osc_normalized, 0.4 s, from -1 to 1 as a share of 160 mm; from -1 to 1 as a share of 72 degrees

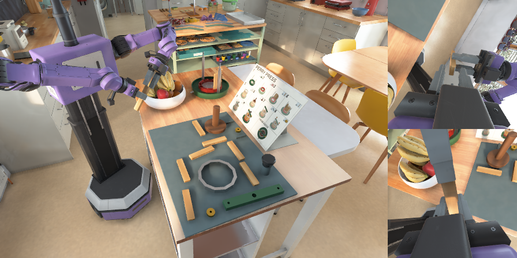R 410 102 1122, 0 71 -71, 100 -1 0, 26. L 410 154 1163, 0 -71 -71, 0 -71 71, 34. Base. Camera 1213 -430 1674, -51 58 -64, 76 65 -1

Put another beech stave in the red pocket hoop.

[0.000, 0.000, 0.000, 0.000, 0.000, 0.000, 0.98, 0.002, -0.044, -0.046, 0.000, 0.000, 0.000, 0.28, 0.000, 0.000, 0.000]
